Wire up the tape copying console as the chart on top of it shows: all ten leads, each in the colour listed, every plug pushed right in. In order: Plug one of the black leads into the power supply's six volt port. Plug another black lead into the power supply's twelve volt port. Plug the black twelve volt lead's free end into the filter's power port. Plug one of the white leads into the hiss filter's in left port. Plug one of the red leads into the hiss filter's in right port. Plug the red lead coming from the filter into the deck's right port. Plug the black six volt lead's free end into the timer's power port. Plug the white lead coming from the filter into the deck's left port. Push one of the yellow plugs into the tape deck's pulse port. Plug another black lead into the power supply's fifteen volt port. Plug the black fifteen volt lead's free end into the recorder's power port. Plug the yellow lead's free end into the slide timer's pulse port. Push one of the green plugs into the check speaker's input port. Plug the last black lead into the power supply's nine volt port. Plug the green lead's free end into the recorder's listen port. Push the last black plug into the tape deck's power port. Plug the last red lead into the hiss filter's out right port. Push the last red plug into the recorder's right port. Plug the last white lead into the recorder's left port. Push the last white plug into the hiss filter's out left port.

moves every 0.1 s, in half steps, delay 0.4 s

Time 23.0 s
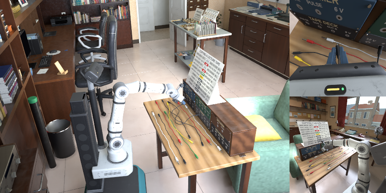C528 R560760699551577539560501420010e445694645

R542534466500524500500
R541524490
R527512501
hold
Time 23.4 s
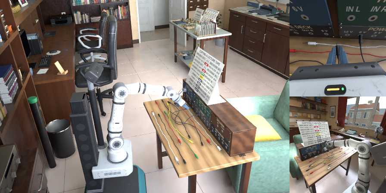C528 R566764686560577523535501406010e445694645

hold
hold
hold
hold
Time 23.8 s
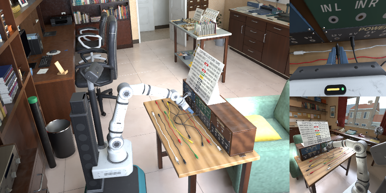C528 R574769682562577516524501403010e452696646

hold
hold
R507498502498502501500
R515498506
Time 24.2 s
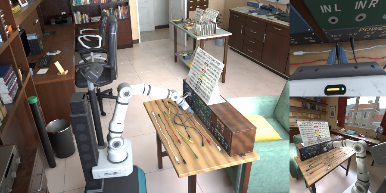C528 R574769681562577516525501403010e452696646

R518500506500502500500
R515500503
R514498501
R517500504
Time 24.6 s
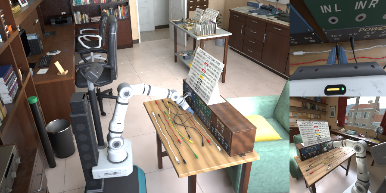C528 R574769682562577516524500403010e452696646

R519500505
R524500506
R522500505
hold
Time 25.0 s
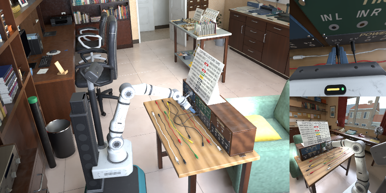C528 R578769682562577515523500403011e455698647

hold
R507498502
R503498500502500496513
hold
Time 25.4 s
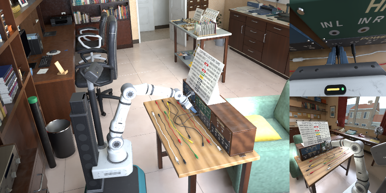C528 R580769683561578515523500403011e458698648

R503498500500500497500
hold
R496498501
R482486497
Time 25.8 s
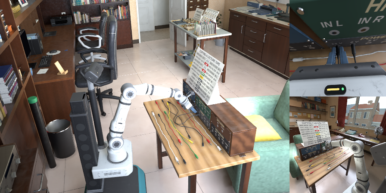C528 R580769683561578515523500403011e458698648

R467470488500502500500
R456458472500510500500
R455460454500520500503
R467470441500530500500
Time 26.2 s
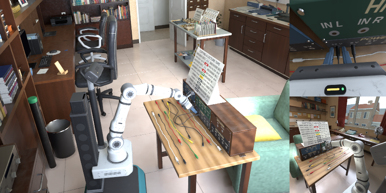C528 R580769683562577515523500403024e457698648

R483482436500536500500
R498494434500538500500
R502496436500540500500
R505498437498540501500
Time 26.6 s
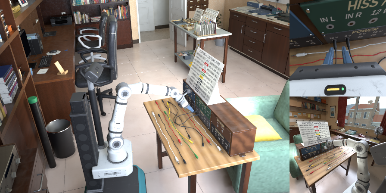C528 R572762678563577511517500401024e448695645

R506500438498538501500
R507500437500538500500
R506500438500538500500
R506500438500538500500
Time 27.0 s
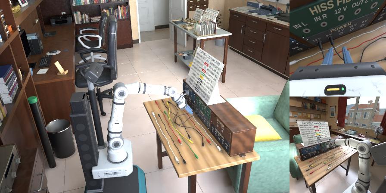C528 R570760665564577494490501400027e445694643

R503500438499538498500
R503500438497540500500
R504500439498540501500
R504500439500538500500
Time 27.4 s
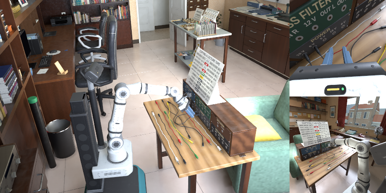C528 R572760652559577477464500407027e448695643

R503498441500538500500
R502500439500538500500
R503500441500538500500
R500500440499538498500
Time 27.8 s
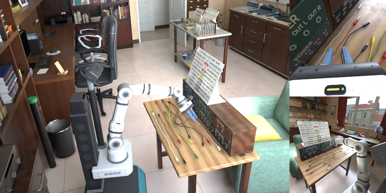C528 R573760639551577461439500420027e453696644

R501502442497538500500
R500502443498536501500
R499502449500534500500
R498502460500526500500
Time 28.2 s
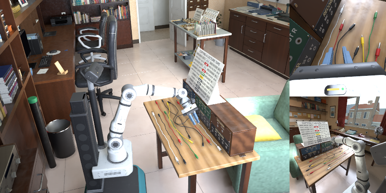C528 R573760626539577449420500440027e459698643

R500502472500518500500
R499500486500510500500
hold
hold
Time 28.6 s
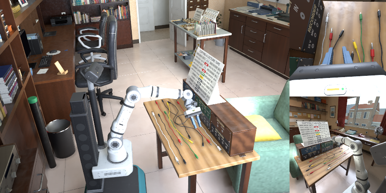C528 R573760615524577441407500462027e467702641

hold
R506504482497508500500
R512508461496516498503
R520514439494526499500
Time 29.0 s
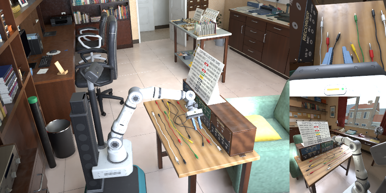C528 R573760611519577439404500471027e469703641

R522514432494530499500
R520514442494526499500
R512510459496520498500
R506502479
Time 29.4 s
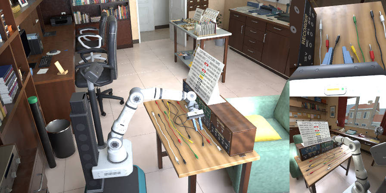C528 R574761607516576437403500476027e472704640

R504502492
hold
hold
R498518494501506502494
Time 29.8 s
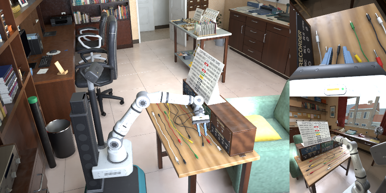C528 R578764596504574432400500494030e483711637

R497536490503512500500
R498552488503514500500
R498552491503510500500
R498546494
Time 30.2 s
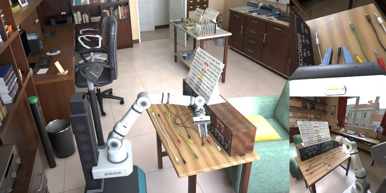C528 R579764595503573432400500495030e483711637

R497534497500502500500
R500516500
hold
hold
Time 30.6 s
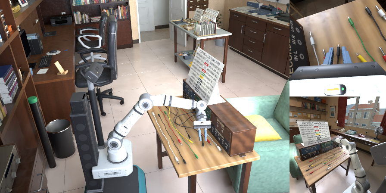C528 R578773593498575433400500503024e487714635

R498498501502500499476
hold
R499500498500500500500
hold
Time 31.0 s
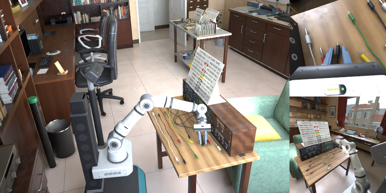C528 R578778593497574433400500504024e488715635

R500500500
hold
hold
hold
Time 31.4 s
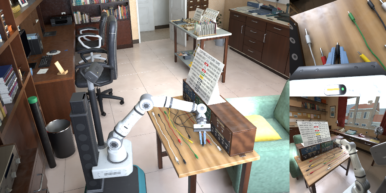C528 R578777593497575434400500504011e488715635

R487478497
R477456498500498500500
R475432508503486500500
R484428524503474500500
R492434538503466500500
R499450545503462500500
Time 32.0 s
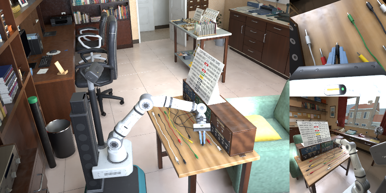C528 R576775592497575433400500504010e487714635

R503470547503460500500
R503480547502460499500
R503488547500460500500
R503490547500460500500
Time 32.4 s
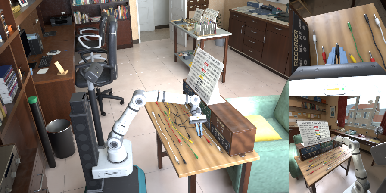C528 R574762598510576436401500485010e476707637

R501490546500460500500
R501490548501460502500
R501490551500460500500
R501490548500460500500
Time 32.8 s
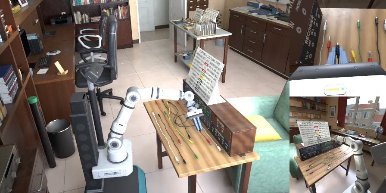C528 R574758608527576441410500457010e466701639

R501490548500460500500
R500490550501460502500
R500488550502460499500
R500490550502458499500
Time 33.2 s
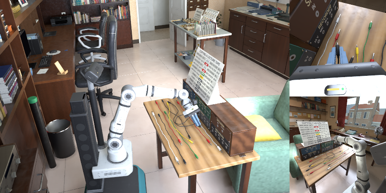C528 R574756618543576451425500434010e458698640

R500490550500458500500
R498490551500460500500
R498488551500460500500
R498490551500460500500
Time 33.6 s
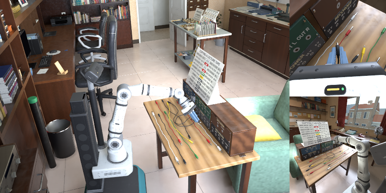C528 R574754628555576466447500415010e451696640

R498490551500460500500
R498490551500460500500
R499488552502458499500
R502486553502458499500
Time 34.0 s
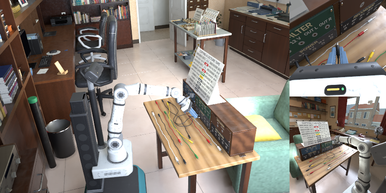C528 R574752638562576483474500403010e446694640

R506484552500460497500
R515488550499464496500
R525500536500476497500
R532508523
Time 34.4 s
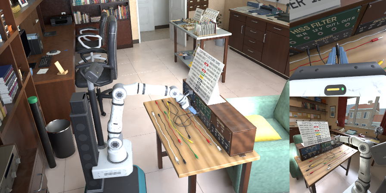C528 R574749649565576502503500400010e443694640

R525510511
hold
hold
R499498498500498500500
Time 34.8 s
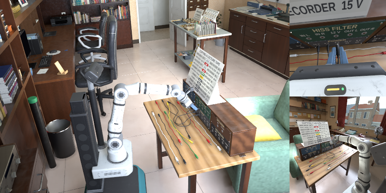C528 R577748658564575515523500403010e446694640

hold
hold
R507500502500502500500
R515500503
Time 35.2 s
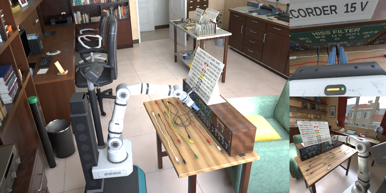C528 R580749659564575515524500403010e449695640

R517500504
R514500504
R510498502
R511498501
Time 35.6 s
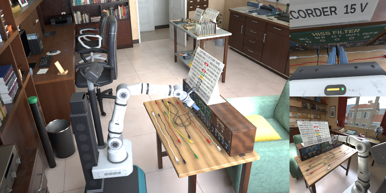C528 R580749659564575516524500403010e450695640

R515500503
R519500505
R522500505
R525500505
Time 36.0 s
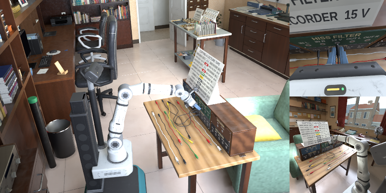C528 R583749660564575515524500403010e453696641

R519500505
hold
hold
R511500501
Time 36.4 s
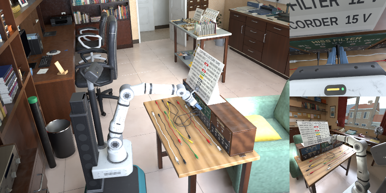C528 R585749660563576515524500403010e455697641

R506500501502500493514
R503500500
hold
hold
hold
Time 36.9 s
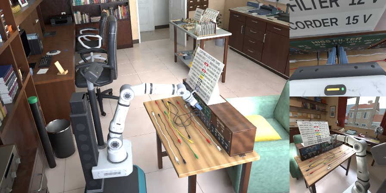C528 R585749660563577515524500403010e456697641

hold
R496496498
R481482495
R462470495500498500513
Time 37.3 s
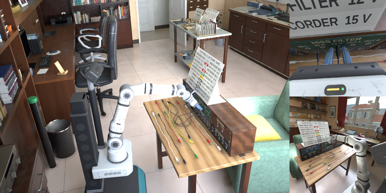C528 R586749660564575516524500403024e455697641

R443474513500488503500
R435490538500476503500
R442508558500466503500
R454524569499462506500
